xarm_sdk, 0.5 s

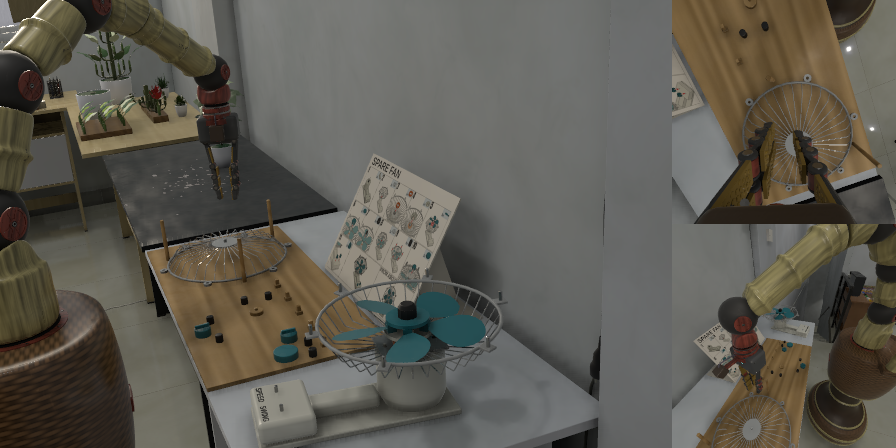R 504 472 944, 0 -1 -100, -95 31 0, 23. Base. Camera 207 -1337 1476, 28 90 -33, 94 -32 -8
arm.set_servo_cartesian([504.2, 471.9, 944.0, -180.0, -0.8, -107.8])
arm.set_gripper_position(151)
base.move(0.0, 0.0, 0.0)

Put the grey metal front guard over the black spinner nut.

arm.set_servo_cartesian([489.3, 552.8, 853.3, -179.9, 0.1, -99.7])
arm.set_gripper_position(131)
base.move(0.0, -0.1, 0.0)
